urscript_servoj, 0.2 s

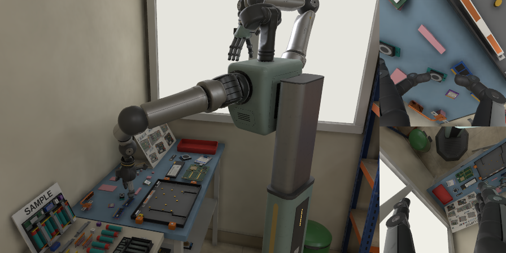R joints -1 147 60 121 -84 73 70, 292 -178 604, 0 0 -100, 0 100 0, 126, tips 0 -75 145, 23 74 147, 0 74 147, -23 74 147. L joints 62 72 -91 100 -56 -16 94, 454 433 31, 13 -1 -99, -94 32 -13, 40, tips 0 30 128, 23 -102 129, 0 -28 130, -23 -101 130. Torso joints 817. Base. Camera -615 1116 790, 66 -67 -34, -71 -70 0
servoj([-0.0087, 2.5598, 1.0400, 2.1103, -1.4682, 1.2791, 1.2176]) # right
rq_move(0) # right
set_thumb([0.000, -0.075, 0.145]) # right
set_index([0.023, 0.074, 0.147]) # right
set_middle([0.000, 0.074, 0.147]) # right
set_ring([-0.023, 0.074, 0.147]) # right
servoj([1.0790, 1.2584, -1.5855, 1.7420, -0.9854, -0.2713, 1.6486]) # left
rq_move(173) # left
set_thumb([0.000, 0.030, 0.128]) # left
set_index([0.023, -0.102, 0.129]) # left
set_middle([0.000, -0.028, 0.130]) # left
set_ring([-0.023, -0.101, 0.130]) # left
set_torso([0.817])
set_base([0.000, 0.000, 0.0000])

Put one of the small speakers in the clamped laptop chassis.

servoj([-0.0067, 2.5622, 1.0384, 2.1077, -1.4711, 1.2815, 1.2129]) # right
servoj([1.1119, 1.2107, -1.5932, 1.6035, -1.0134, -0.1589, 1.3648]) # left
set_ring([-0.023, -0.103, 0.129]) # left
set_base([0.000, 0.000, -0.0001])
